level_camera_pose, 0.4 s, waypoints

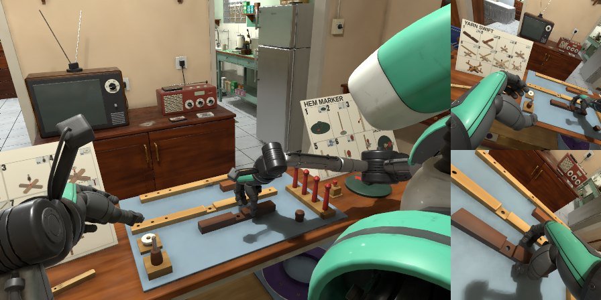R 54 507 746, 1 100 1, -44 0 90, 41, tips 15 18 124, 24 75 125, 6 75 125, -10 40 66, -22 39 60. L -163 267 387, 47 61 64, 80 0 -60, 48, tips 15 -15 124, 21 -78 125, 4 -78 125, -12 -79 122, -27 -81 109. Base. Camera 552, -1 40 92, 100 2 0
R514627436501600501456500590041t500500500i500500500m500500500r500500500l500500500 L459567347547561564580500440048t500500500i500500500m500500500r500500500l500500500 B500500500

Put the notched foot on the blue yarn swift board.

R514631436501600501456500590036t500502501i500498500m500498500r500501500l501500500
